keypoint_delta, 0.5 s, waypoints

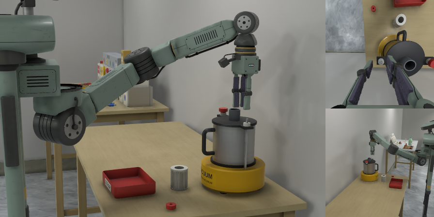R 252 252 1443, -1 100 -1, -29 1 96, 36. Base. Camera 557, 0 19 98, 100 0 0

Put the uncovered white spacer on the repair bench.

R515522507501500503500499503 B500500500
